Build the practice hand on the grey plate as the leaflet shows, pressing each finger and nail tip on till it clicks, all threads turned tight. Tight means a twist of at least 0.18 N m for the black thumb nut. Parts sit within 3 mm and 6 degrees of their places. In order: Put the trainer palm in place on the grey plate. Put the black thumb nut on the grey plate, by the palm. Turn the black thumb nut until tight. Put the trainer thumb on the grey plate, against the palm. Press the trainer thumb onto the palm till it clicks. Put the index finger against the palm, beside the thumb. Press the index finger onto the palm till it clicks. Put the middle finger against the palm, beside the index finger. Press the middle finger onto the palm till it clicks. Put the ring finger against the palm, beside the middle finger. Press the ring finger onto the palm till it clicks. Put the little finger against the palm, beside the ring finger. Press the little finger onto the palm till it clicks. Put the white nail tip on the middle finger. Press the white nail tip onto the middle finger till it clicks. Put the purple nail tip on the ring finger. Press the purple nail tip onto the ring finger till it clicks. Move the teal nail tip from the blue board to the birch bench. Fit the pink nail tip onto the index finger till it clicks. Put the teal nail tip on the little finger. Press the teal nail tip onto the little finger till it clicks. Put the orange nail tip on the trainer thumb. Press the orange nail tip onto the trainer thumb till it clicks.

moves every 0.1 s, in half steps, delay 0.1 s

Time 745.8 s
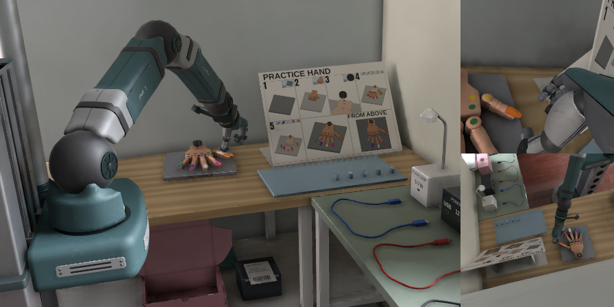C519 R491631654486595527564488576047t516507620i515595624m506543574e456536547

R484440451502498496500t502482504
R481440443504498496500t499492500i500504500
R479444440504498496500t499497499
R476450436504498496500
R476454434502498496500
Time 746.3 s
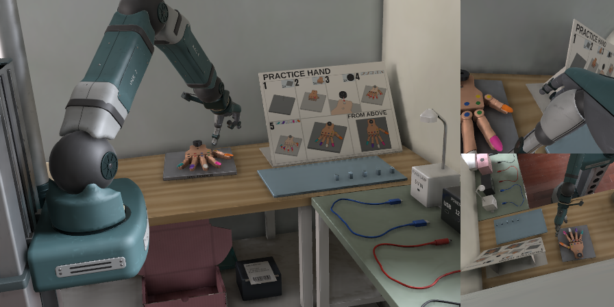C519 R487617639489595531562482577071t515488623i515606624m506543574e451519535

R476456434502498496500
R477458438502498496500
R479466446502498496500
R484472455502498498500
R489480467502500498500
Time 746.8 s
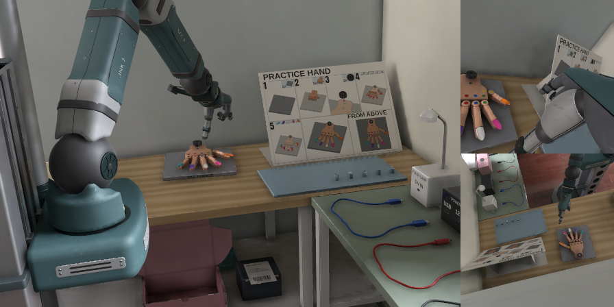C519 R482607625492594533560478577072t515488623i515605624m506543574e446508521

R492486477
R495492488
R498498496
hold
hold
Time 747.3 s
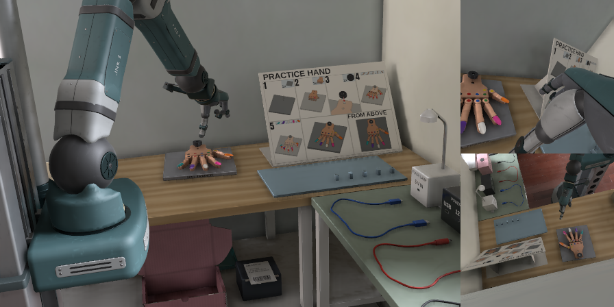C519 R481605622493594533560477577072t515488623i515605624m506543574e445506518

hold
hold
hold
hold
hold
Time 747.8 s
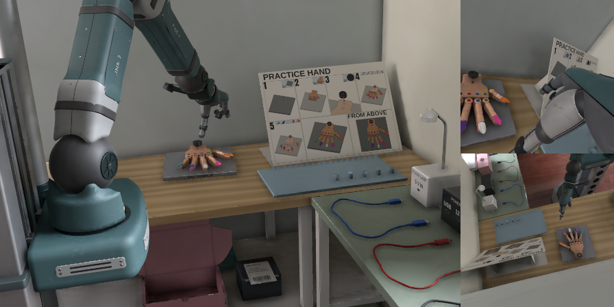C519 R481605622493594533560477577072t515488623i515605624m506543574e445506518

hold
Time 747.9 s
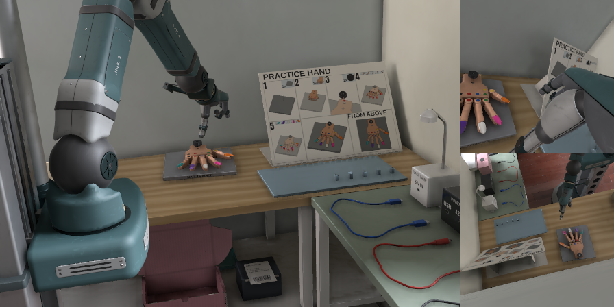C519 R481605622493594533560477577072t515488623i515605624m506543574e445506518

hold
hold
hold
hold
hold
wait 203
done
